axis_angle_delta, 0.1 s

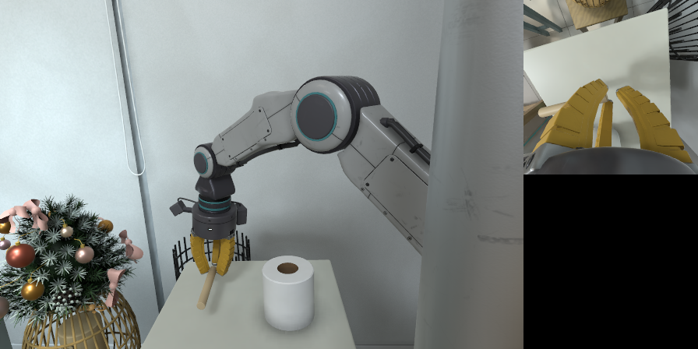R 409 418 65, 10 12 -99, 99 0 10, 18. Camera -186 265 424, 97 7 -25, 6 -100 -5

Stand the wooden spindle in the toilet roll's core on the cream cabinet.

position: 0.0 -0.1 0.3; rotation: 0.66 -0.64 0.40 0.6; gripper: 1.3
